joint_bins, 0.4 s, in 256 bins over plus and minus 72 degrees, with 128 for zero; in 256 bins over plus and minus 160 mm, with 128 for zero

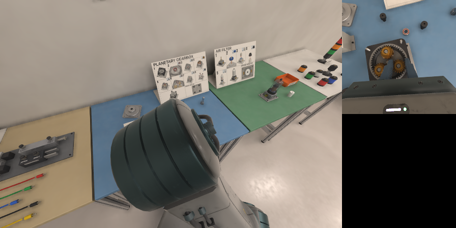R joints 78 -31 116 136 104 23 91, 379 326 104, 40 34 -85, 65 -76 0, 30. Torso joints 483. Base. Head 26 50. Camera -7 184 690, 58 28 -77, 44 -90 0

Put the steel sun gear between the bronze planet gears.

124 138 124 126 102 121 149 69 128 128 128 128 128 128
